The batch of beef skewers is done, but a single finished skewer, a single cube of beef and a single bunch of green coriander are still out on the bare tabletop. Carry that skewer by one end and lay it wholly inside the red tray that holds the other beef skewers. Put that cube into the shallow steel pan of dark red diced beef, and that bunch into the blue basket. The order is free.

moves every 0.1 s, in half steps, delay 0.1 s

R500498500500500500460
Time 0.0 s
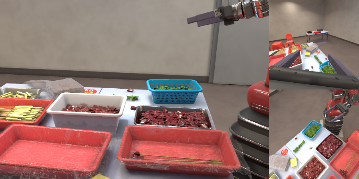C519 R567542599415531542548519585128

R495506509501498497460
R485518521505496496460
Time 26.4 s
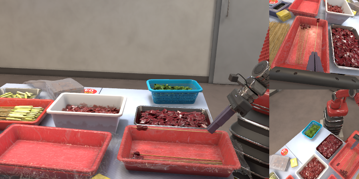C519 R575631513440580506509500600001

hold
R496512502501500502500
R494528502
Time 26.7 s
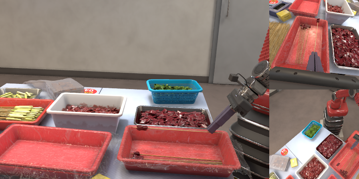C519 R575631513440580505509500600001

R494554500
R496566500
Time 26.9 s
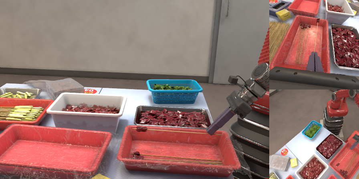C519 R575633514439579506509500600001

R496568502
R498556501
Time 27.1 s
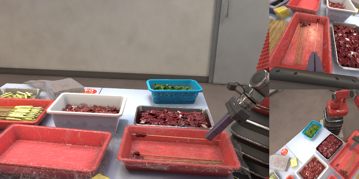C519 R574640513439579506509500600001

R500540500
R500524500500500500516
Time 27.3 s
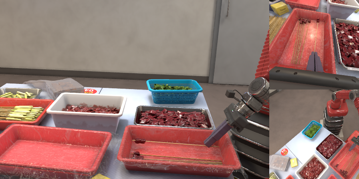C519 R574647514439579506509500600001

R501510502
hold
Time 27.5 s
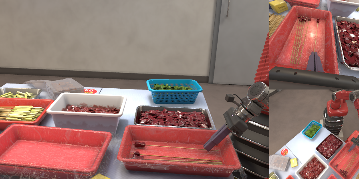C519 R574650514439579506509500600001

hold
hold
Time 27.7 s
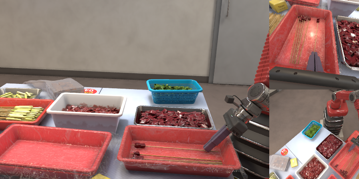C519 R574650514439579506509500600001

hold
hold
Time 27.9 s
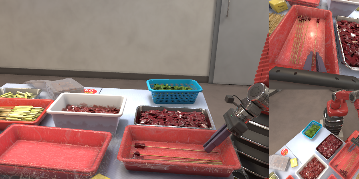C519 R574650514439579506509500600017

hold
hold
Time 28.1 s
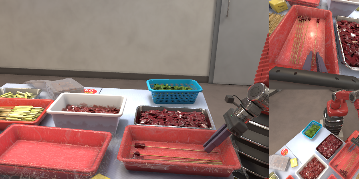C519 R574650514439579506509500600017

R502480499498500501500
R502460499496500502540
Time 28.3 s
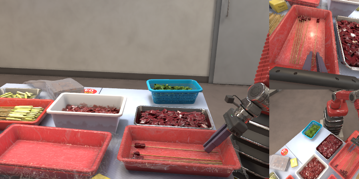C519 R574650514439579506509500600017

R503432503494500502540
R506414508494500502540
